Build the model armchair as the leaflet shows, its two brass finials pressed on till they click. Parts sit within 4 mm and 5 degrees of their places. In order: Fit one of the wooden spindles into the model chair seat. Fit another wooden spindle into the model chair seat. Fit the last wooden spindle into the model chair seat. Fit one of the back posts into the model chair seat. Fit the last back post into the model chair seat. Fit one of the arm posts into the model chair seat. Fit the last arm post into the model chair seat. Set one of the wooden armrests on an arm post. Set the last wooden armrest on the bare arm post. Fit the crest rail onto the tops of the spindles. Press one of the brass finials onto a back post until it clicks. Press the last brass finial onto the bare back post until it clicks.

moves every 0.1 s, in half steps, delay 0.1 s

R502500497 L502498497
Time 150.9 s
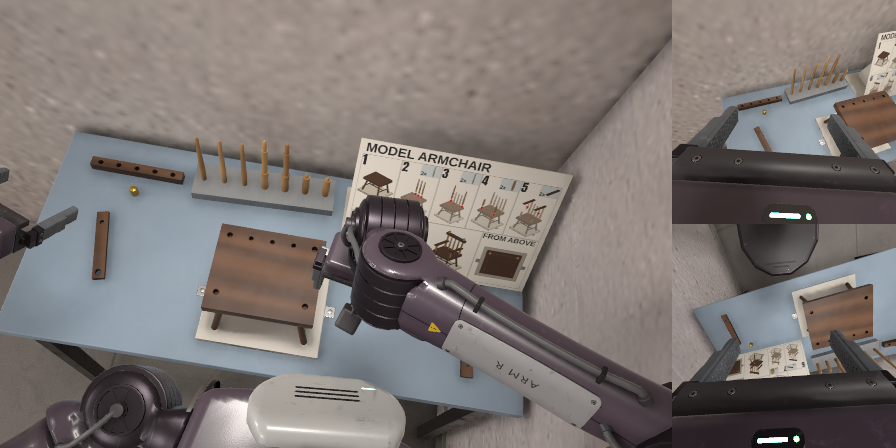C563 R527689311500600500405500533110e584616254 L411695349536559572588503453110e391694236

B499503499
B496511498
B492522495
B489533493
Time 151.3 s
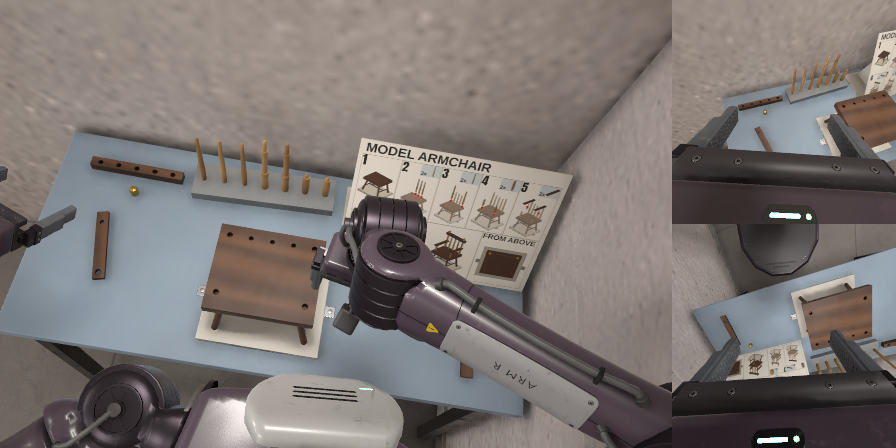C563 R525689310500600500406500533110e582616254 L409695349536560572588504453110e389694236

B487541491
R491498500 B484547490
B483551489
B483552488
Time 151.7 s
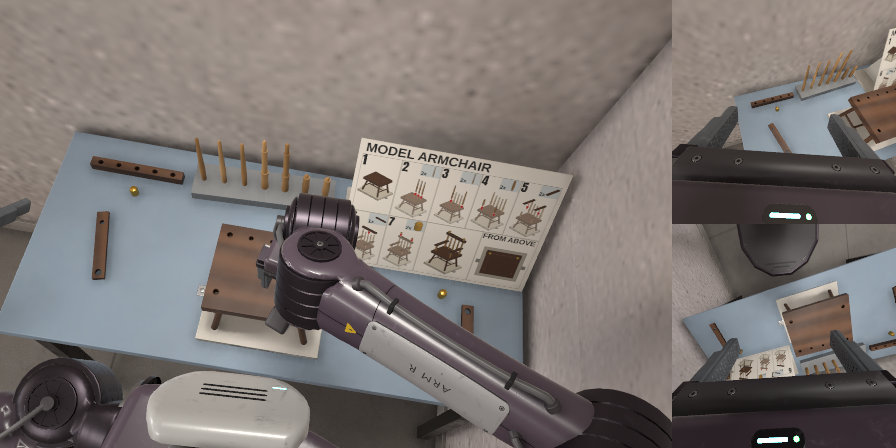C563 R506689310500600500407500536110e565616252 L391695352538559571587503450110e372694239

B484551488
B485547489
B486540491
B489532493
